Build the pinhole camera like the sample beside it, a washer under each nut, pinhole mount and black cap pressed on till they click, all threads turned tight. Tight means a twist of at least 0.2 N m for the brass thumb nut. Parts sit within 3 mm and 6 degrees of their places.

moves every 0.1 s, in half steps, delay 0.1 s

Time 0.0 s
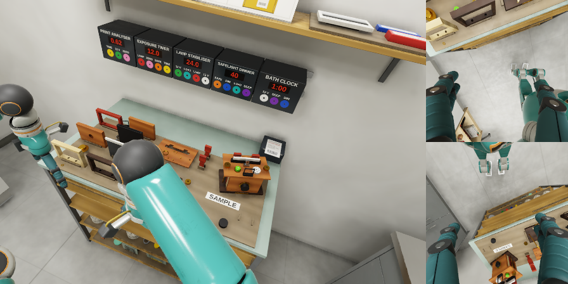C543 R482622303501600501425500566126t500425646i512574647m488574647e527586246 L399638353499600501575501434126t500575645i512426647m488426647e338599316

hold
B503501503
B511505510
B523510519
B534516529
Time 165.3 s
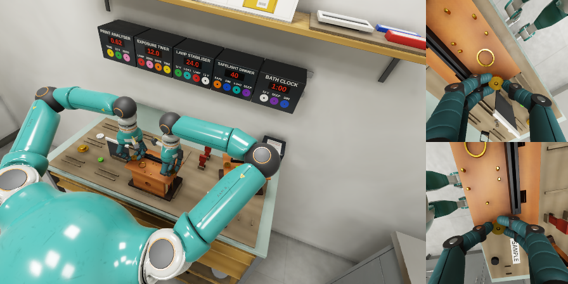C543 R483667383501600502547498588010t500485644i512508644m488517646e548601345 L444667397500600500411500454012t500516644i512484646m488489645e374623416

hold
R502500499498504501500i500485492m500466481 Li500530484m500522489
hold
R502500499500506500500 L501500502500506500500
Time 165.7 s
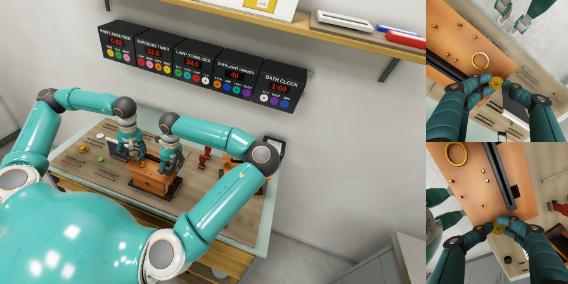C543 R483667384501600501562498578010t500486644i512507644m488518646e547600345 L444667398500600500404500471012t500516644i512484646m488489645e374625416

R503500500500532500500 L501500502500532500500
R501500502500556500500e492484493 L501500502500554500500e504504502
R501500502498544501500 L501500502500542500500
Rt500532481i500486494m500465481 L500500500500518500500
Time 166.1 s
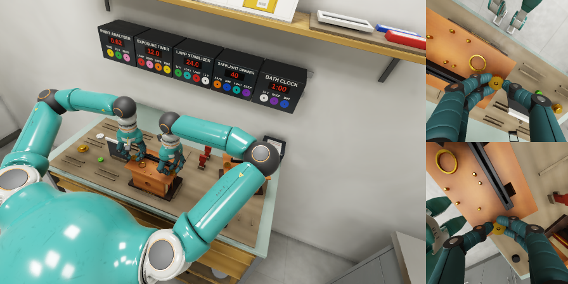C543 R483667384501600501577498564010t500486644i512507644m488518646e546599345 L444667398501600500400501491012t500516644i512484646m488489645e374626416

R502500499500506500500i500491496m500464480
Ri500493497m500463479
hold
Lt500474486i500524489m500517492
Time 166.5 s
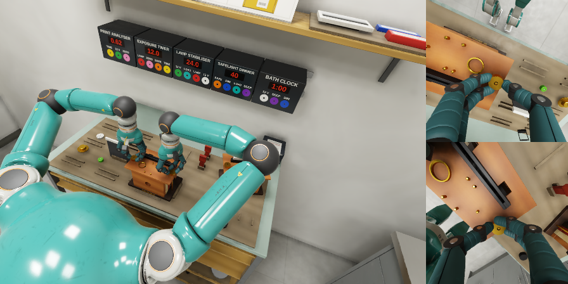C543 R483667384501600502582498558008t500486643i512503643m488519646e546598344 L444667398501600500400501498012t500516644i512484646m488489645e374626416

Lt500491496i500509497m500506498
Ri500494498 Lt500501500i500499500m500499500
L502500499t500502500i500498500m500498500
Lt500503500i500498500m500497500
Li500498500m500497500
Lt500502500
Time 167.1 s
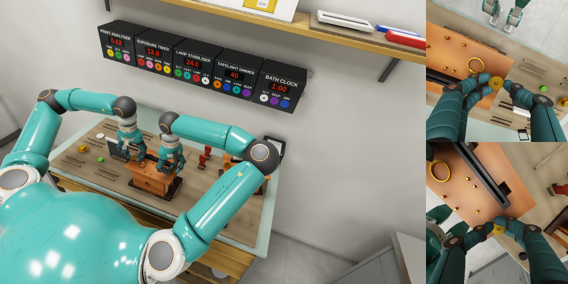C543 R483667384501600502582498558008t500486643i512503643m488519646e546598344 L444667398501600500400501499018t500519644i512481646m488487645e374626416

Lm500498500
Ri500496498m500462478 L500500500500492500500t500499500
L502500499500454500500
L502498499500414500500t500499500i500499500m500497500
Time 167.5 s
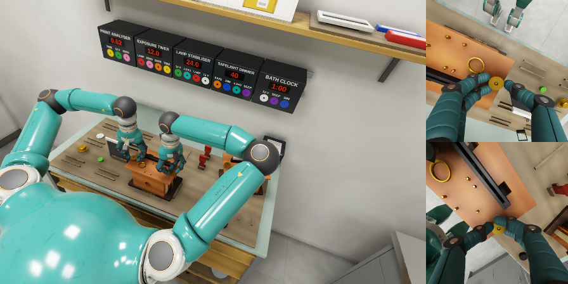C543 R483667384501600502582498558008t500486643i512503643m488519646e546598344 L444667398501600500400501493021t500520644i512480646m488484646e374626416

L500498497500394500500t500501501m500496501e495478494
L500498497500390500500
L503498498500390500500t500501500m500498500e498472491
L503498498500390500500t500501500m500499500
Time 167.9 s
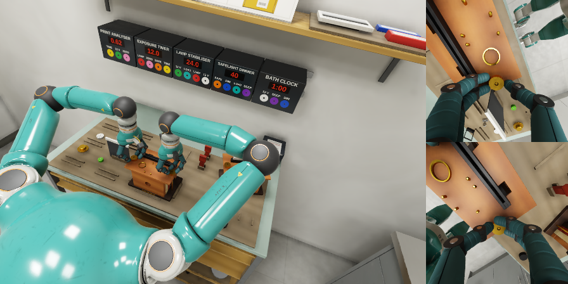C543 R483667384501600502582498558008t500486643i512503643m488519646e546598344 L444667397500600500433501426024t500521645i512479646m488481646e373622415

Ri500497499m500462477 L502498499500388500500i500499500m500498500
L502500499500396500500
L502500499500434500500t500501500
Le498490497
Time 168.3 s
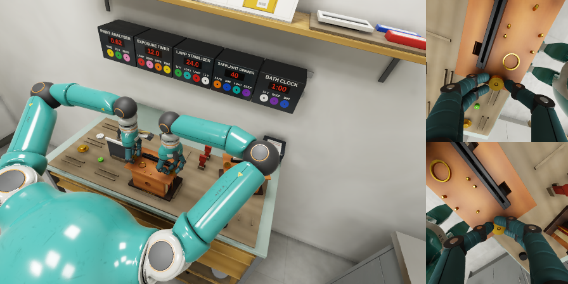C543 R483667384501600502582498558008t500486643i512503643m488519646e546598344 L445667397500600501503501400025t500521645i512479646m488479646e373618414

hold
Lt500501500
hold
Ri500498500m500461476
Lt500493500i500504500m500504500
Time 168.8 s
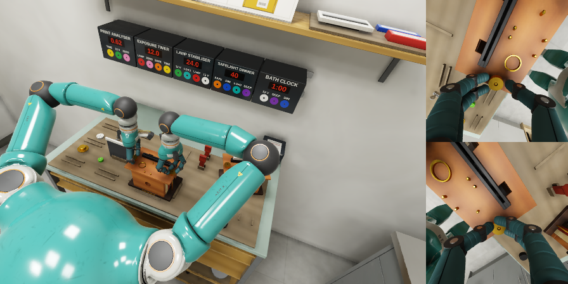C543 R483667384501600502582498558008t500486643i512503643m488519646e546598344 L445667397500600501507501400027t500523645i512478646m488479646e373616413

Lt500491500
L501500502t500497500i500504500
Lt500502500i500504500m500504500
Lt500502500i500504500m500504500
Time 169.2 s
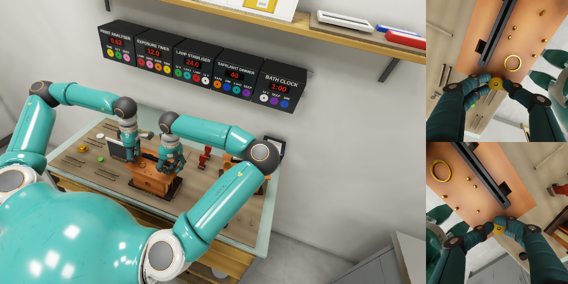C543 R483666384501600502582498558008t500486643i512503643m488519646e546598344 L445667397500600501507501400019t500518645i512482646m488482646e373616413

Li500504500m500504500
Lt500494499i500503499m500504499
Lt500483493i500511495m500511495
Rt500530481i500499500m500460474 Lt500474487i500518491m500519491
Lt500474487i500519491m500520491
Li500519492m500520491
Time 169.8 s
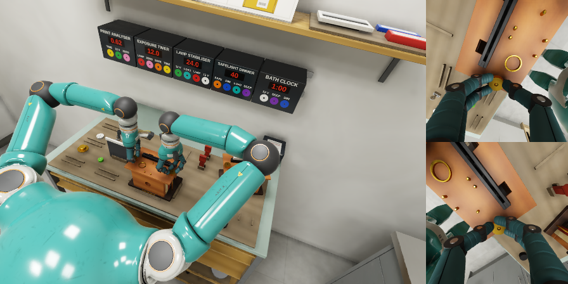C543 R483666384501600502582498558008t500486643i512503643m488519646e546598344 L445667397500600501507501400013t500516644i512486645m488486646e373616414

hold
R502502499498518501500 L500498500500516500500
R503502500498548501500 L500498500500546500500
R503502500500552500500i500500501 L500498500500550500500t500474486i500520491m500521491
R503502500499530498500 L500498500500528500500t500470483i500523489m500523489
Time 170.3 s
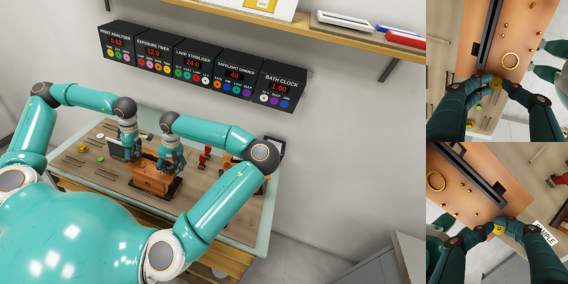C543 R483666384500600501592499540007t500487643i512502643m488520646e546597344 L444667397500600501487501401013t500516644i512486646m488486645e373618414

Rt500529483i500502502 Lt500467480i500526487m500526487
Lt500466479i500527486m500527486
R502506499t500526484i500484488m500467485
hold
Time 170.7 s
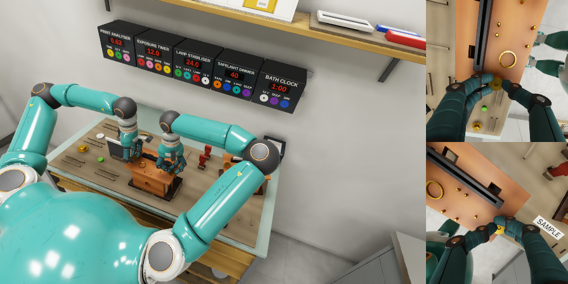C543 R483666384500600501594499533002t500492641i512502644m488520646e546597344 L444667397500600501481501402012t500516644i512486645m488486645e373618414

Rt500525485i500486490m500467486
Rt500523486i500491494m500467486 L503496500
hold
Rt500521487i500493495m500468486
Rt500520489i500493496m500469487
Ri500494496m500470487
R503506500500506500500t500519489
R503504500500532500500t500519490m500471488
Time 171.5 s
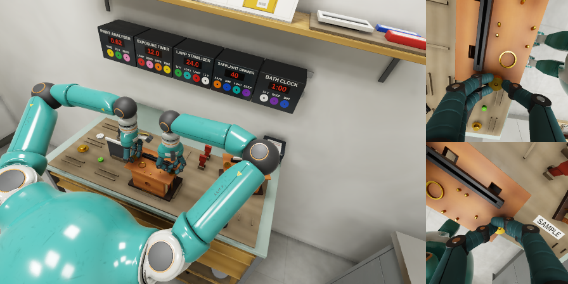C543 R483666384500600501595499533000t500493641i512498640m488521647e545597344 L444667397500600501481501402012t500516644i512486645m488486645e373618414

R501504502499554498500t500518490i500494496e489484496
R501504502500542497500i500495497
R502504503502518499500t500517491i500496498m500473489
R502504503t500516492
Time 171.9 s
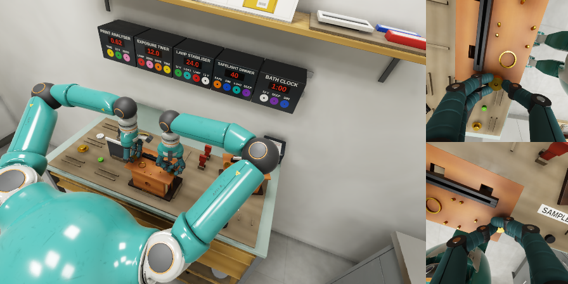C543 R483666384501600501600499507000t500493641i512498640m488520647e544594343 L444667397500600501481501402012t500516644i512486646m488486645e373619414

Ri500497499m500474490
R501504504500506500500t500515493m500475491
R501504504500532500500t500514493i500498499m500476491
R500504503500554500500t500512495i500499500m500477492
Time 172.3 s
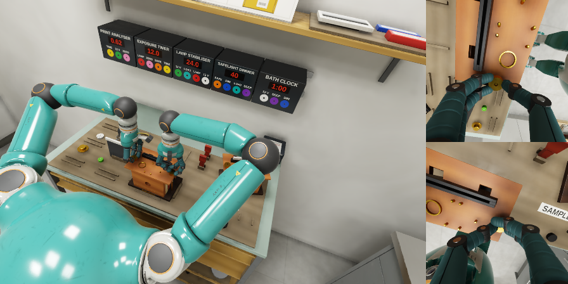C543 R483666384501600501600499504000t500493641i512498640m488520648e544594342 L444667397500600501481501402012t500516644i512486646m488486645e373619414

R500504503500542500500t500510496i500501501m500479493
R500504503500518500500t500508497i500502501m500480493
Rt500505498i500503502m500482494
Rt500502500i500506503m500485496
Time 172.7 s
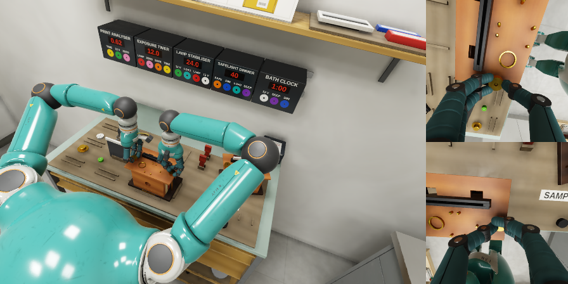C543 R483665384501600501598499478000t500494642i512499641m488520648e544593342 L444667397500600501481501402012t500516644i512486645m488486645e373619414

Rt500501500i500505502m500490497
Rt500501500i500501501m500496499
R500504503t500499500i500500499m500501500
Rt500498500i500501500m500502500
Rt500496500i500503500m500503500
Rt500495500i500504500m500504499
Rt500486503i500517504m500508499
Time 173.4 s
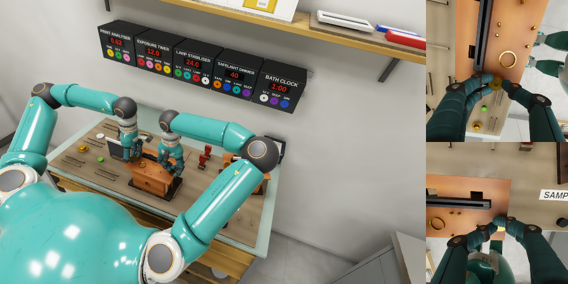C543 R483665384501600501597499477003t500492642i512501641m488524648e543593342 L444667397500600501481501402012t500516644i512486645m488486645e373619414

Rt500485503i500519505m500506498
Rt500487503i500523506m500501499
Ri500524506m500496499
R504506499500496500500i500524506
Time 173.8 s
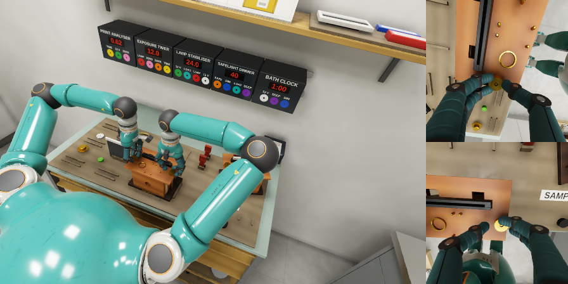C543 R482665384501600501597500477026t500477645i512511642m488528647e543593342 L445667397500600501481501402012t500516644i512486645m488486645e373618414

R509508496499476498500i500524506
R512510493499454498500i500524506m500498500
R512514493497436500500i500524506e514516502
R506510498498424501500i500506501e512516503
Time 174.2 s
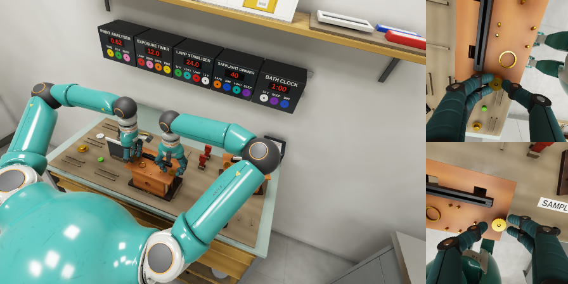C543 R484666383501600501600499500036t500475645i512532648m488525646e545594342 L445667397500600501481501402012t500516644i512486645m488486645e373618414

R500504500500418500500i500491498
R500504500500418500500i500487498
R502502499500422500500
R502502499500432500500
